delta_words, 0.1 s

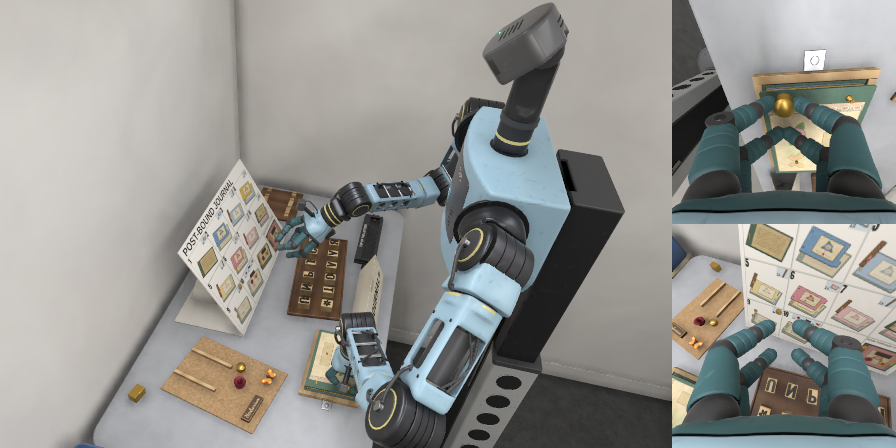R -50 874 938, -75 65 -13, -17 0 99, 16, tips 19 -16 131, 19 16 131, -19 16 131, -19 -16 131. L 124 1035 656, 2 100 8, -97 0 26, 15, tips 18 16 130, 19 -16 130, -19 -6 127, -19 6 126. Base. Camera 1083, 6 64 76, 100 -9 0

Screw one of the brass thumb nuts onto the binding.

R right 0t500500500i500500500m500500501 L up 1 away 1 ccw 3 close 13t501501500i500499500m500499500r500501500 B500500500
